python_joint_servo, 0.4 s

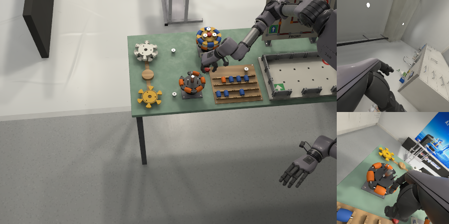R joints -31 47 109 12 -60 65, 315 -517 945, -13 6 -99, 76 -64 -14, 19, tips 15 23 124, 23 70 126, 5 44 74, -11 40 66, -27 38 60. L joints -18 8 125 159 25 -167, 484 216 1095, 72 25 -65, -69 13 -71, 96, tips 15 12 123, 26 -105 124, 5 -106 125, -16 -106 122, -40 -102 103. Torso joints 632. Base. Camera 1224 350 2556, -30 -41 -86, -82 57 1
right.servo_j([-0.536, 0.818, 1.904, 0.217, -1.053, 1.138])
right.gripper.move(0.019)
right.move_thumb(0.015, 0.023, 0.124)
right.move_index(0.023, 0.070, 0.126)
right.move_middle(0.005, 0.044, 0.074)
right.move_ring(-0.011, 0.040, 0.066)
right.move_little(-0.027, 0.038, 0.060)
left.servo_j([-0.315, 0.145, 2.184, 2.771, 0.436, -2.915])
left.gripper.move(0.096)
left.move_thumb(0.015, 0.012, 0.123)
left.move_index(0.026, -0.105, 0.124)
left.move_middle(0.005, -0.106, 0.125)
left.move_ring(-0.016, -0.106, 0.122)
left.move_little(-0.040, -0.102, 0.103)
torso.move(0.632)
base.move(0.000, 0.000, 0.000)

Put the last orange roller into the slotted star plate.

right.servo_j([-0.793, 0.614, 1.863, -0.254, -0.750, 1.373])
right.move_index(0.022, 0.070, 0.126)
right.move_middle(0.005, 0.043, 0.074)
left.servo_j([-0.313, 0.141, 2.183, 2.767, 0.436, -2.917])
